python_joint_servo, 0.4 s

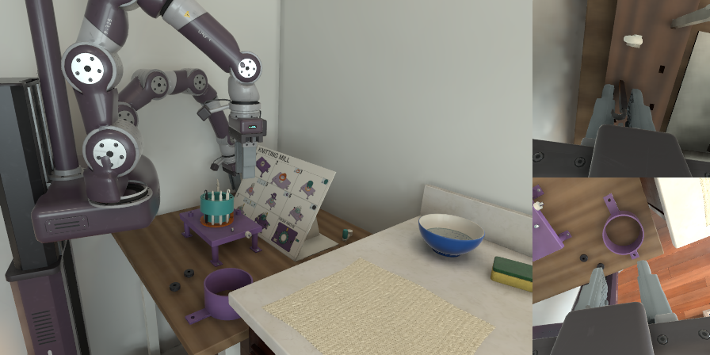R joints 10 -7 18 120 0 50 -10, 329 -233 353, 0 0 -100, 1 -100 0, 36. L joints 27 53 24 75 9 17 -22, 500 405 70, 19 5 -98, 24 -97 0, 18. Torso joints 774. Base. Camera 84 -978 599, 35 88 -32, 93 -37 1
right.servo_j([0.168, -0.125, 0.308, 2.088, 0.005, 0.874, -0.177])
right.gripper.move(0.036)
left.servo_j([0.476, 0.929, 0.419, 1.311, 0.152, 0.288, -0.377])
left.gripper.move(0.018)
torso.move(0.774)
base.move(0.000, 0.000, 0.000)

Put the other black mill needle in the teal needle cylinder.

left.servo_j([0.474, 0.929, 0.420, 1.312, 0.150, 0.288, -0.373])
left.gripper.move(0.000)
